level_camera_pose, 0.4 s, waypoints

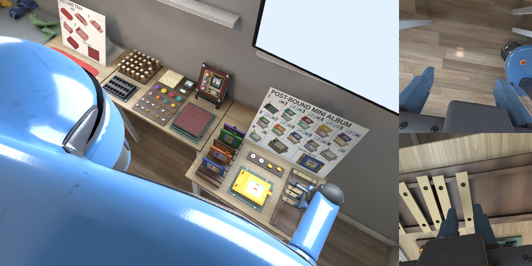R 427 881 131, 0 100 4, -50 4 -86, 26. L -467 738 502, 0 100 0, 84 0 -54, 94. Base. Camera 938, 0 88 47, 100 0 0
R607720283500600504450504414026 L383684375500600500584500446094 B500500500

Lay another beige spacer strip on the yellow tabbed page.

R607727282499600500448499415026
